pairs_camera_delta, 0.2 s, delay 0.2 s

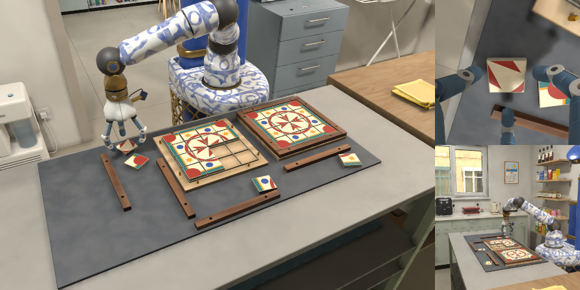R -278 -14 1057, -2 80 60, 36 57 -74, 69, tips 0 -42 146, 37 21 146, -36 22 147. Base. Camera 680, 1 -79 -61

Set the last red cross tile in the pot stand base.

position x=+0 y=+14 z=+12 rotation rx=-0.1 ry=+0.0 rz=+0.0 grip=-8 thumb thumb_x=+0 thumb_y=+6 thumb_z=+0 index index_x=-4 index_y=-3 index_z=+0 middle middle_x=+5 middle_y=-4 middle_z=+0 | base forward=+0 left=+0 turn_left=+0.0
